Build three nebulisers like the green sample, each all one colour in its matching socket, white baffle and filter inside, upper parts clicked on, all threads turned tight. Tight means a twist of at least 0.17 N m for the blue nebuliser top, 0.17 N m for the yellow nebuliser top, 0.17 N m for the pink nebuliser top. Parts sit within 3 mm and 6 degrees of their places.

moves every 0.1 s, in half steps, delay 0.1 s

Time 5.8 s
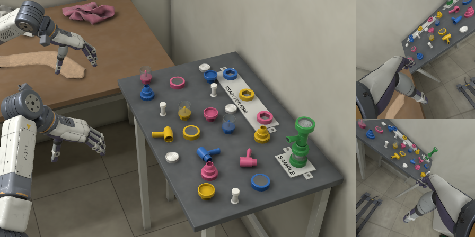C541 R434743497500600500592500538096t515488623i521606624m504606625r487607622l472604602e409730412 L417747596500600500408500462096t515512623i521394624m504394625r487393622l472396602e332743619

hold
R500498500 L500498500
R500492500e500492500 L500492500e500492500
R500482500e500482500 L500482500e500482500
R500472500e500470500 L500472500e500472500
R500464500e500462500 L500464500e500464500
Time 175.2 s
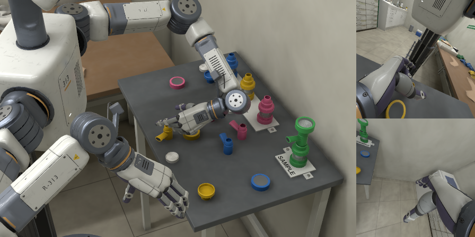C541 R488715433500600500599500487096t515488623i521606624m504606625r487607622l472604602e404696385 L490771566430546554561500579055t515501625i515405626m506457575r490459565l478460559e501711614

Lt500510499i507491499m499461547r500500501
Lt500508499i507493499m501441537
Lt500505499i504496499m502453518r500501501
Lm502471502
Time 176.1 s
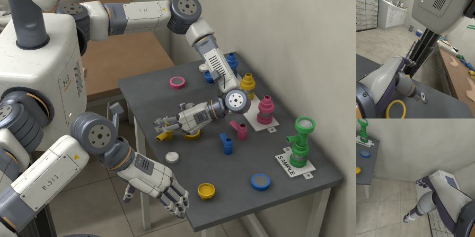C541 R488715433500600500599500487096t515488623i521606624m504606625r487607622l472604602e404696385 L490771566430546554561500579096t515512623i523397625m507394625r490460566l478460559e501711614

L525464493493488489500t500486501i500510500m500512500
L548462488487476479500t500489500i501509499m500512500
L567472483479462465500t500487500i501511500m500512500e482466543
L577488482476452454500t500488500i500511500m500512500e473468556
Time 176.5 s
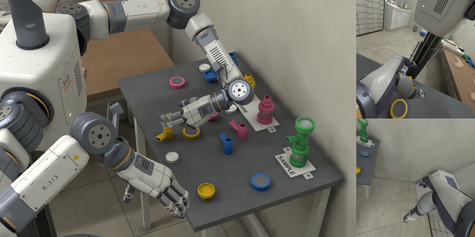C541 R487715433500600500599500487096t515488623i521606624m504606625r487607622l472604602e404696385 L496765564430556544553499585066t515492625i524412625m507411625r490460566l478460559e499705620

L583498480476446445500t500497500m500508500e463470564
L581504479481444441500t500498500i500502500m500502500r500500499
L577508477486444439500t500498500i500504500m500504500r500499500
L577512475492444438500i500505500m500504500
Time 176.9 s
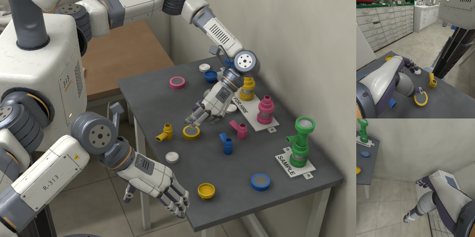C541 R488715433500600500599500487096t515488623i521606624m504606625r487607622l472604602e404696384 L513765558447584511518499598050t515485625i524420626m507420625r490460566l478460559e491700632

L577516475499444437500t500499500i500501500m500502500
R500500500 L575522474505444438500t500494499i500503499m500503499r500500499l501500499e475468527
L566534473507450447500t500498500i500502500m500501500r500501500l501500500e496466502
L555542476509460457500t500494499i500504499m500503499r500500498l501500499
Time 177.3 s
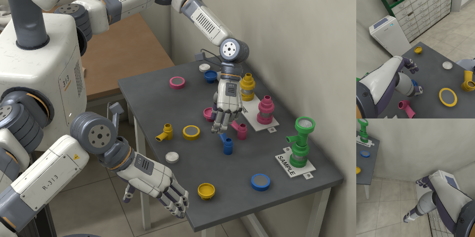C541 R487715433500600500599500487096t515488623i521606624m504606625r487607622l472604602e404696385 L529770553484599498480499598041t515481624i524424625m507424625r490459566l479460559e487695638

L533542482506476473500t500502500i500500501m500500501r500500501l500501501
L514536492502490488500i500499500
L502522497r500500501
L499510502
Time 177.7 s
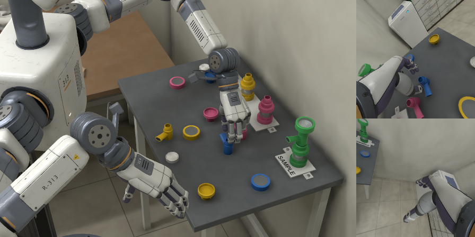C541 R488715433500600500599500487096t515488623i521606624m504606625r487607622l472604602e404696385 L536777550499600500466500594041t515481624i524425625m507425626r490460566l479461559e489694635

hold
hold
hold
L500510500t500495500i500504500m500506499
